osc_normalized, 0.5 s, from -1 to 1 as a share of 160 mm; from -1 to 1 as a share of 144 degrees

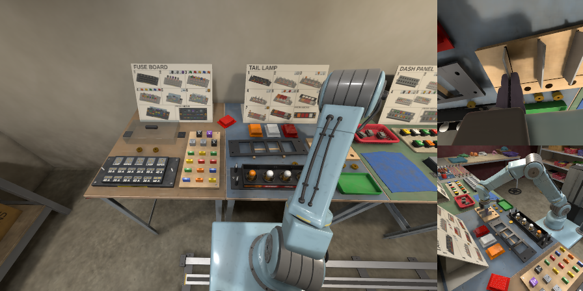R 519 -302 49, 0 1 -100, 0 -100 -1, 2. Base. Camera 18 186 576, 66 1 -76, 2 -100 0

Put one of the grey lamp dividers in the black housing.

[-0.176, 0.308, 0.429, 0.000, 0.000, 0.000, 1.00, 0.000, 0.000, 0.000]
